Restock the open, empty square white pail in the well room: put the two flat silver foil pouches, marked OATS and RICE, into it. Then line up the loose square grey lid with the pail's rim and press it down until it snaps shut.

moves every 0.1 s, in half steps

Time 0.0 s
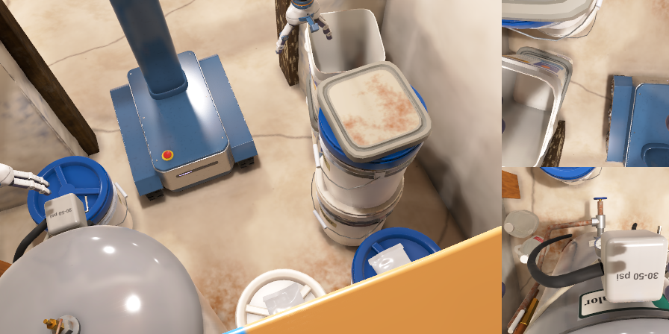C562 R330771377502600500594498535126t500425646i512574647m488574647e320667450 L510782498502600497406501467126t500575645i512426647m488426647e513681573

R496496507 L500492523502500501500t500499500i500501500m500501500
R490494509500504500500 L504498527502504494500t500488500i500512500m500512500
R501494522503502497500 L504502520498512480500i500512500m500512500
R515490537505502491500 L502506518495518471500t500490500i500511500m500511500
R524484546506502487500 L505506516495520466500t500493499i500511499m500511499
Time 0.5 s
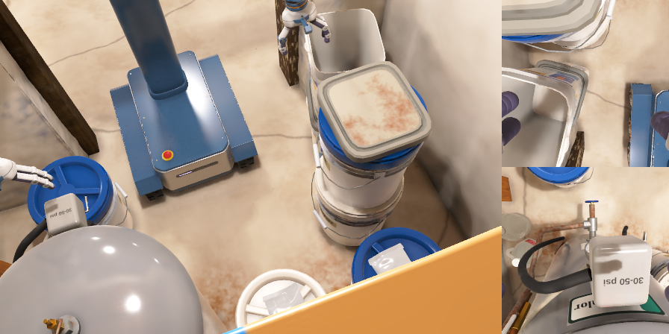C562 R332770380505600502594495534126t500425646i512574647m488574647e319664451 L511784498514599496404512473108t500563646i512439647m488439647e513678569

R534480556508500484500 L505506516494520468500t500494500i500511500m500511500
R543480561508498482500 L506506515495522471500t500494500i500511500m500511500
R548478563508498477500 L508508513495524471500t500494500i500512500m500512500
R551476560508498477500 L509508511495524471500t500493500i500512500m500512500
R554476559508498475500 L509508510495526471500t500492500i500510500m500510500
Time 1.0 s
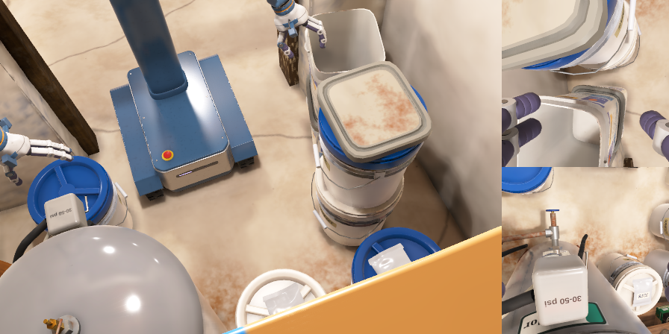C562 R346765396524597509590475535126t500425646i512574647m488574647e316656456 L512787497540590485408539493077t500552646i512458647m488458647e512674559

R555476555506496477500 L510508508496526473500t500491500i500505500m500505500
R560474554505496474500 L511510506495526473500t500491500i500503500m500503500
R562472553505494474500 L511512504495526473500t500491500
R561472550505494474500 L511512499495526473500t500498500i500505500m500505500
R562472547502494475500 L510514495493526472500t500487498i500514498m500514498
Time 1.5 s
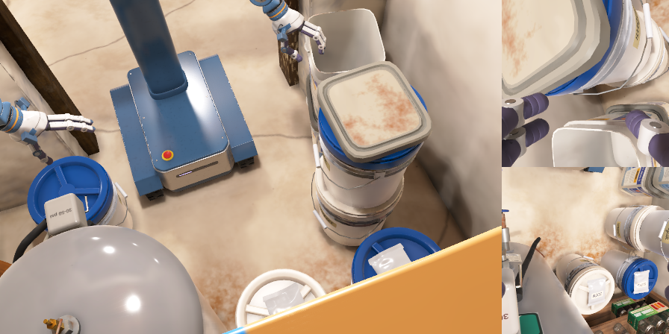C562 R363758409544589514580454538126t500425646i512574647m488574647e316649460 L514791495555578470421561511060t500541646i512464647m488464647e511675545

R562472547502494475500 L508516490490528473500t500494499i500504499m500504499
R565472545502494475500 L508520490490528473500t500499500i500496500m500496500
R565472543501494473500 L508522488489526475500t500504501i500492501m500492501
R566470542501496473500 L506522487489526475500
R567470540500496475500 L505524485489526475500
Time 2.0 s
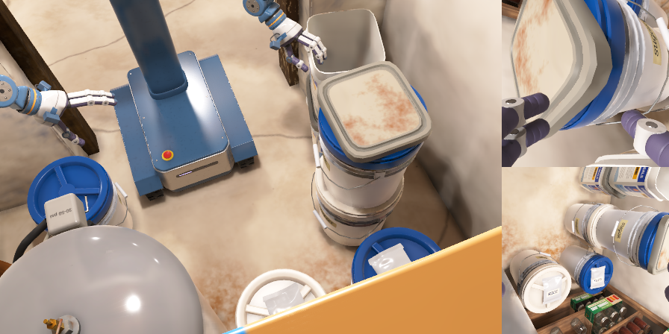C562 R381751419561577517567438541126t500425646i512574647m488574647e321644463 L516797490562560450441578521058t500538646i512463647m488463647e507684528

R568470542500496475500 L503526486488526473500
R568472542500496477500 L503528486488526473500
R567474540500496477500 L503528486486524472500
R556476534499498478500 L502526488486522472500
R545480530498498480500 L499526489487522470500
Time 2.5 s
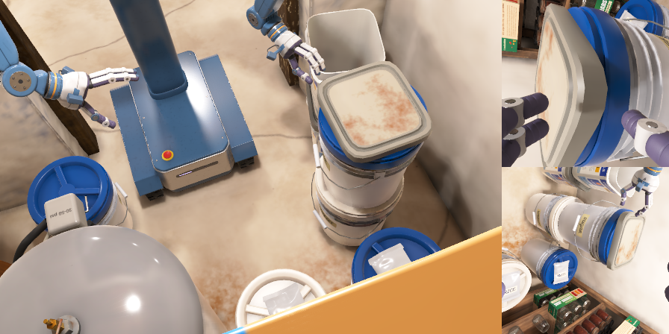C562 R398744428574565518553427544126t500425646i512574647m488574647e332640466 L516804484561538431467592521059t500538646i512462647m488462647e500702514

R532484524499500485500 L497524490487520470500
R525488519499500489500 L495522490488516468500
R516492514 L496516494491510478500
L496506499496506488500
hold
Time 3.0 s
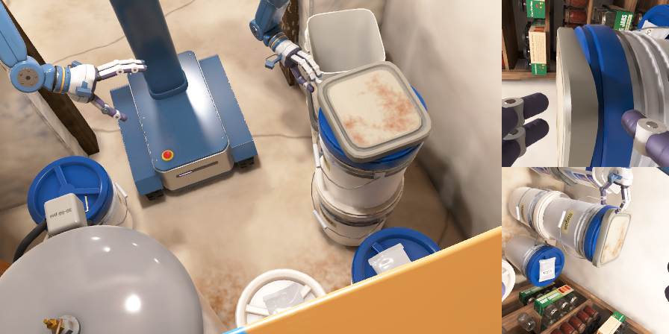C562 R403743432578560518548424544126t500425646i512574647m488574647e338639468 L515808482559521422487598517059t500538646i512462647m488462647e492718510

R497498503
L501498504
hold
R499498504
R498496506 L500498506
hold
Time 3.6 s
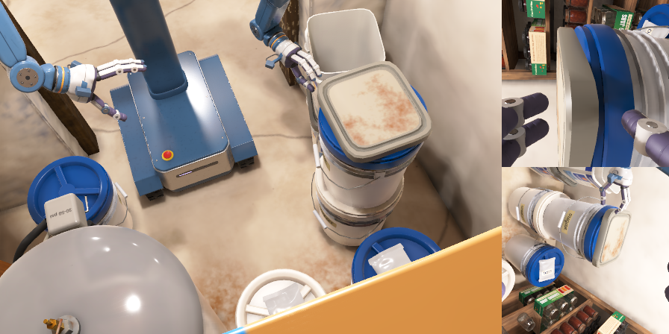C562 R403742432578560519548424544126t500425646i512574647m488574647e337639468 L516808482559521422487598517059t500538646i512462647m488462647e492718510

hold
hold
L502498501
L510502491
L518504479
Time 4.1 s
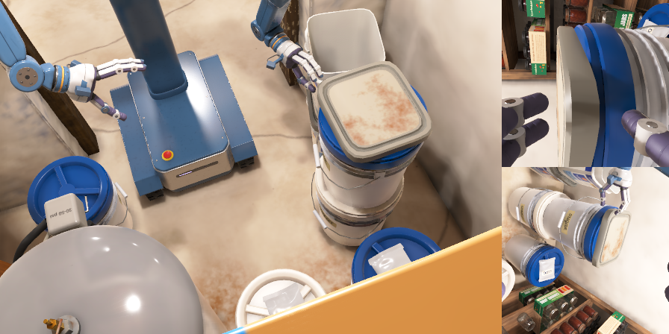C562 R403742432578560518548424544126t500425646i512574647m488574647e337639468 L517808481559521422487598517059t500538646i512462647m488462647e493718510

L512502483502500501500
L504498495
hold
hold
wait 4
L500498500
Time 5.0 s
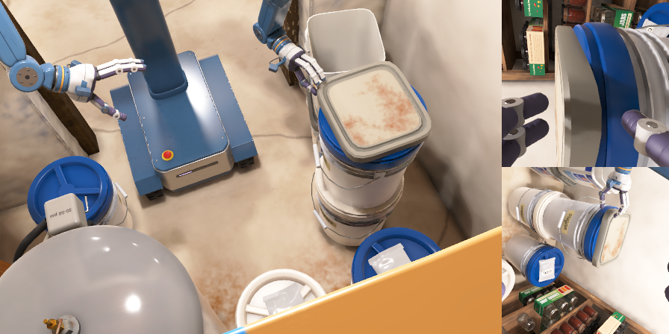C562 R403742432578560519548424544126t500425646i512574647m488574647e337639468 L518808479559522422487598517059t500538646i512462647m488462647e492717510

L501498496
L504498493
L506498494
L506498494
L506498494
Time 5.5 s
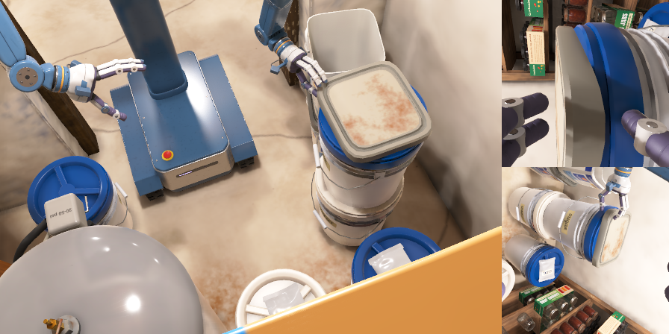C562 R403742432578560519548424544126t500425646i512574647m488574647e337639468 L519808477559522422487598517059t500538646i512462647m488462647e492717509

L506498494
L506498494
L506500496
hold
L499498502
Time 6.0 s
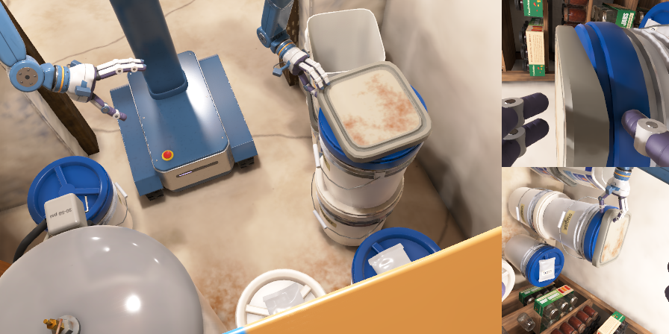C562 R403742432578560519548424544126t500425646i512574647m488574647e337639468 L521808475559522422487598517059t500538646i512462647m488462647e492716509

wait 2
Lt500495500i500505500m500505500
hold
Lt500495500i500505500m500505500
Lt500495500i500505500m500505500
Lt500495500i500505500m500505500
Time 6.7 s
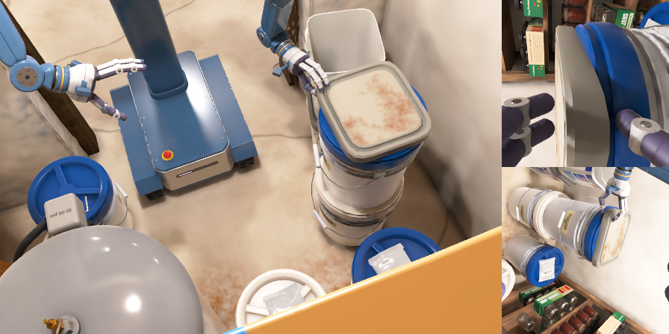C562 R403742432578560519548424544126t500425646i512574647m488574647e337639468 L521808475559522422487598517049t500533646i512467647m488467647e492716509

Lt500494500i500505500m500505500
Lt500494500i500505500m500505500
Lt500494500i500505500m500505500
Lt500494500i500505500m500505500
Lt500494500i500505500m500505500
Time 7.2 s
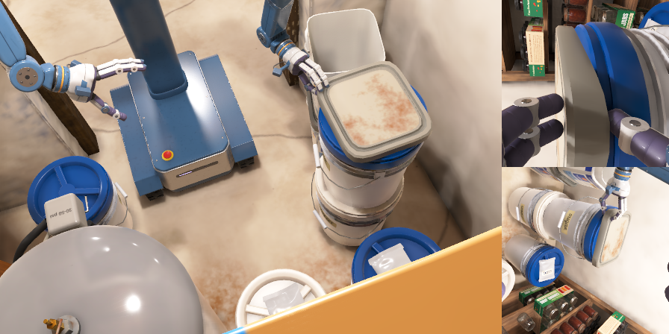C562 R403742432578560519548424544126t500425646i512574647m488574647e337639468 L521808475559522422487598517032t500524646i512475647m488475647e492716509

Lt500499500i500505500m500505500
Lt500493498i500505499m500505499
Lt500480492i500514495m500514495
Lt500469485i500523491m500523491
Lt500466482i500525489m500525489
Li500526490m500526490
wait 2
L499488504
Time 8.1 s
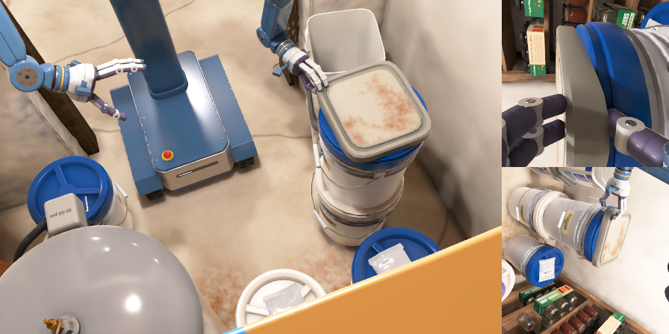C562 R403742432578560518548424544126t500425646i512574647m488574647e337639468 L521808475559521422487598517026t500521645i512478646m488478646e492716509

L499476504
L499464502499500497500
L501456504498500495500
L501448504496500492500
L499446502494500492500t500470484i500528488m500527488
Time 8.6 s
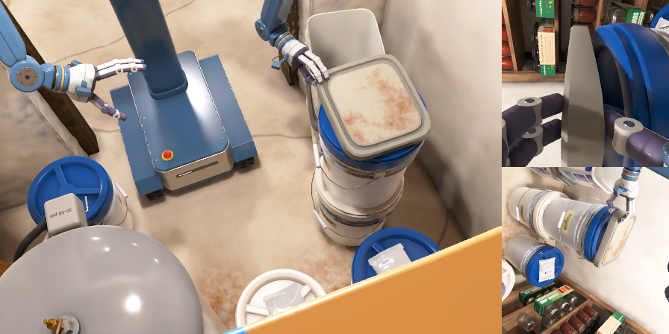C562 R403742432578560519548424544126t500425646i512574647m488574647e337639468 L521798475560518422490598516025t500518643i512476647m488476647e496709511

L499444502495500490500
L501446504495502490500t500472487i500530487m500529487
L501464504
L501484504498500495500
hold
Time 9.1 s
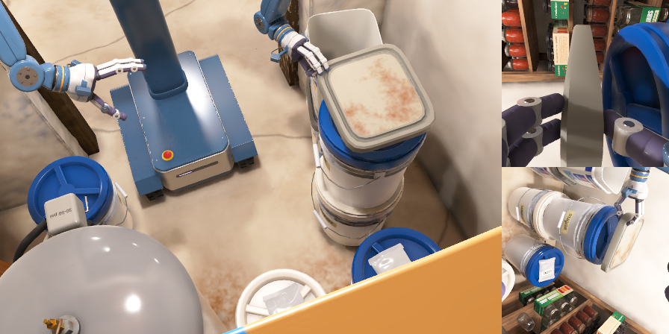C562 R403742432578560518548424544126t500425646i512574647m488574647e337639468 L521789475560514421495599513025t500518644i512476647m488477647e500702515

hold
L498488487497500497500
L498478470493500496500
L495466452491502497500
L494460439491502497500
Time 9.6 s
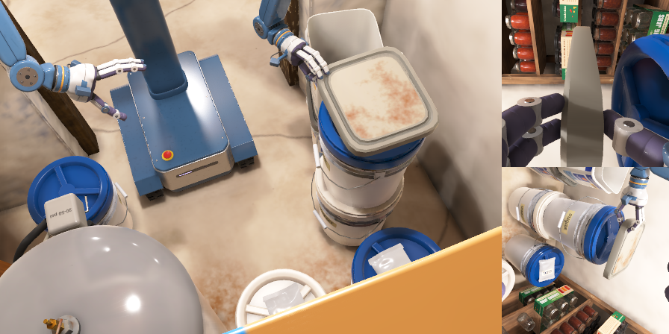C562 R403742432578560518548424544126t500425646i512574647m488574647e337639468 L520785467560510421496600509025t500518644i512476647m488477647e497700511

L492454430491502495500
L490454429493502496500
L489452427493502496500
L489454427493502496500
L489456428496502494500
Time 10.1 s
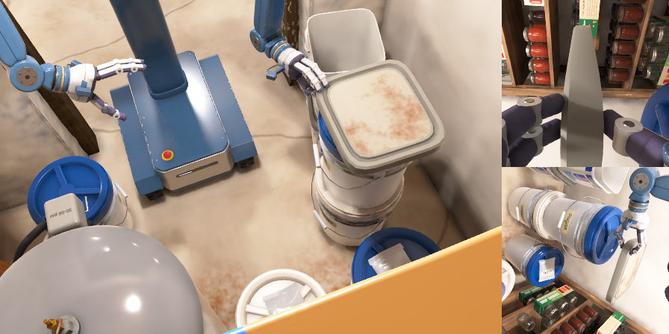C562 R403742432578560518548424544126t500425646i512574647m488574647e337639468 L518775449559504419498600504025t500518644i512476647m488477647e488691501

L489454427498504495500t500473487i500530486
L489454428
L487454426497502497500
L487454428
L487454428
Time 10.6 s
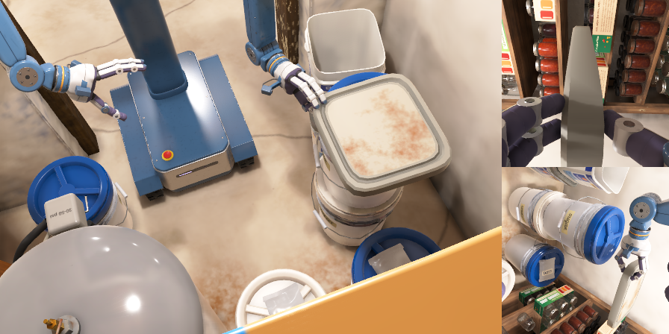C562 R403742432578560518548424544126t500425646i512574647m488574647e337639468 L515764429558501418500600502025t500518644i512477647m488477647e477682495

L487454428
L487454428501500498500
L487452426501498498500
L489452428503498499500t500473488m500530486
L487450426504498501500
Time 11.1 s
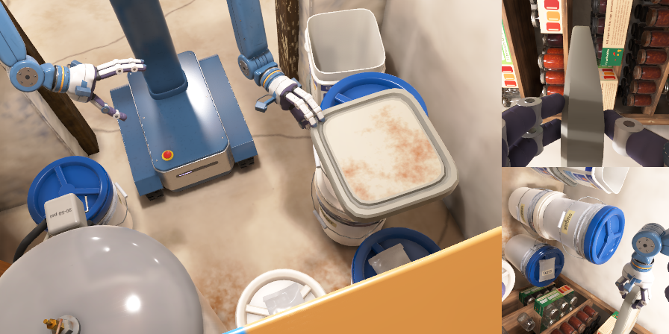C562 R403742432578560518548424544126t500425646i512574647m488574647e337639468 L513751407559503419500600504025t500518644i512477647m488477647e466676490

L487450428503498503500
L486452430502498505500
L487452432504498506500
L485452432506498508500
L485452438505498510500
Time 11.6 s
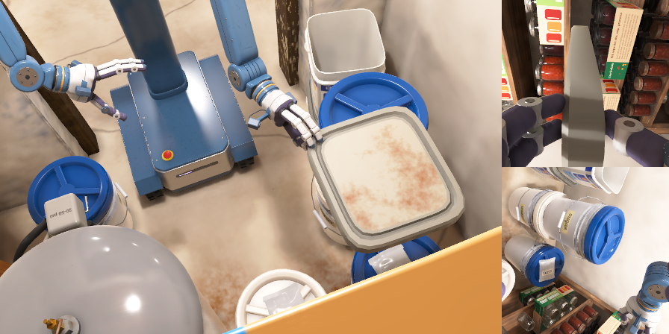C562 R403742432578560518548424544126t500425646i512574647m488574647e337639468 L509740387560511421493599508025t500519644i512477647m488477647e457671489

L485460451505500510500
L486468466504502508500
L493480483
L498490499
hold
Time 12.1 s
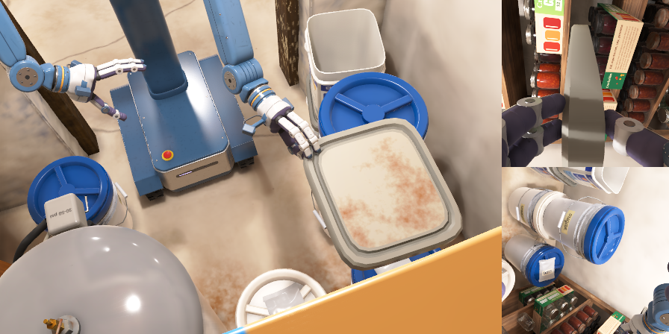C562 R403742432578560519548424544126t500425646i512574647m488574647e337639468 L507735380559516421488599511025t500519644i512477647m488477647e454670488

hold
L498496506498500499500
R499502504 L498500506
R499508504e517538476 L499506508t500473489i500530486e510556489
R499514504e514546477 L499512508e510564489
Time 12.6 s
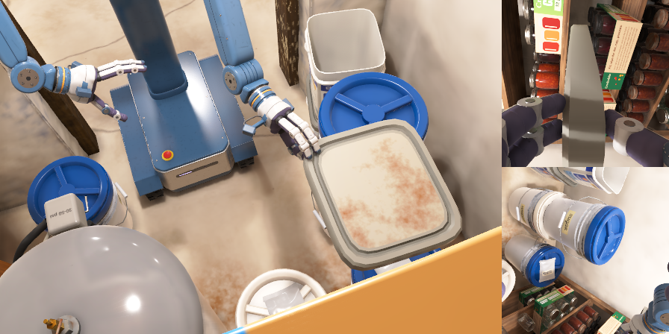C562 R403744432578560519548424544126t500425646i512574647m488574647e338640468 L507737380558516420487599511025t500519644i512477647m488478647e454671488

R499520504e514552477 L500520506e508570488
R497526503e514556477 L498524506e508578488
R497534503e517564476 L498532506e508584488
R499540504e517570476 L498538506t500471487i500528487m500528487e508588488
R499546504e517574474 L498544506e509594486
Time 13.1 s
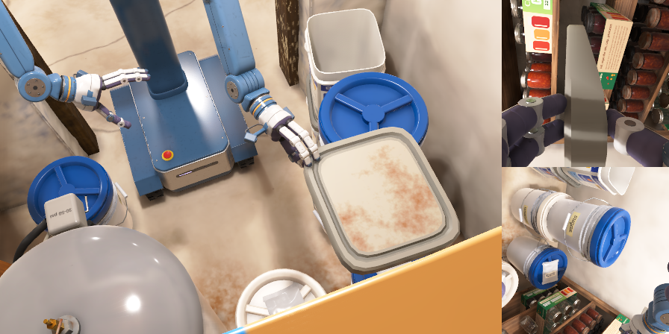C562 R403753432578560519548424544126t500425646i512574647m488574647e337648468 L507746380558516420487599511025t500520645i512478647m488478647e454679488

R499554504e518578472 L499552508e509600486
R499548504e517576474 L500548506e509596486
R499544504e517572476 L498544506e508592488
R499540504e516568478 L497538508e508588488
R499538504e516568478 L497536508e508586488
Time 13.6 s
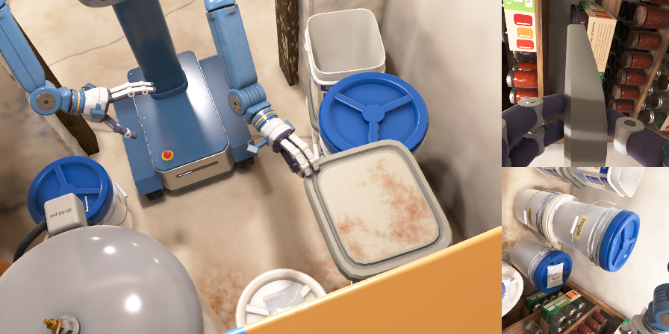C562 R403766432578560519548424544126t500425646i512574647m488574647e338661467 L507758380558516420487599510025t500520645i512478647m488478647e454692488

R499536504e513566479 L498534506e508586490
R499538504e513568479 L500536506e508586490
R497540501e514570477 L498540506e508588490
R497540503e514570477 L498540506e508588488
R499538504e513566479 L498536506e508584490
